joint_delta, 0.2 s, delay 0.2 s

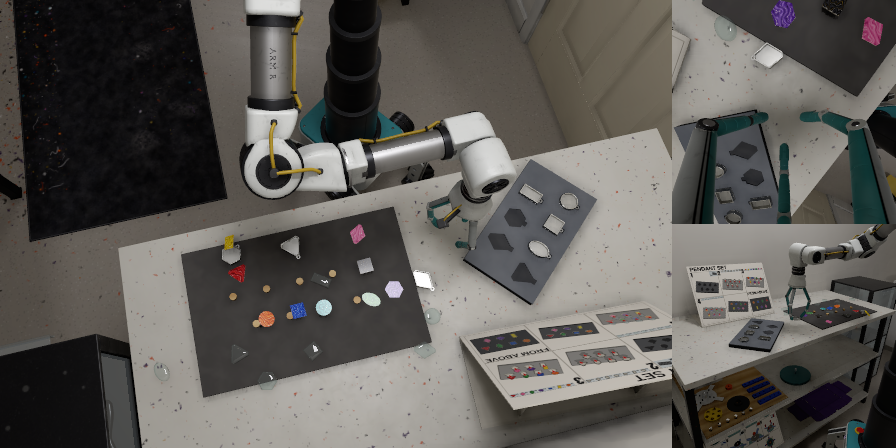R joints 36 45 -64 110 48 -89 -87, 485 -220 67, 3 -5 -100, -81 58 -5, 55, tips 0 -34 200, 30 17 199, -29 17 199. Torso joints 532. Base. Camera 544 -661 1242, -21 22 -95, 74 67 -1

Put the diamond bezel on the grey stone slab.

R521565497463569567253501t500500500i500500500m500500500 B500500500
